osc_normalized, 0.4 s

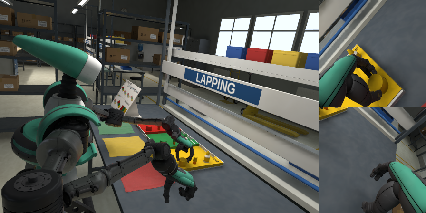R 366 -357 995, 0 1 -100, 100 -4 0, 60, tips 15 9 124, 23 85 125, 7 84 125, -10 40 66, -22 39 60. L 607 -11 914, 0 0 -100, -95 30 0, 36, tips 15 -19 124, 23 -71 126, 6 -71 125, -10 -43 56, -22 -41 51. Base. Camera -1 -888 1491, 43 86 -27, 90 -41 11

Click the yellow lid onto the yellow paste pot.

[0.000, 0.000, 0.000, 0.000, 0.000, 0.000, -0.25, 0.000, 0.000, 0.000, 0.000, 0.000, 0.000, 0.000, 0.000, 0.000, 0.000, 0.000, 0.000, 0.000, 0.000, 0.000, 0.000, 0.000, -0.051, 0.000, 0.000, 0.000, 0.56, 0.008, -0.025, -0.012, -0.002, 0.017, -0.009, 0.001, 0.012, -0.004, 0.000, 0.000, 0.000, 0.000, 0.000, 0.000, 0.000, 0.000, 0.000]
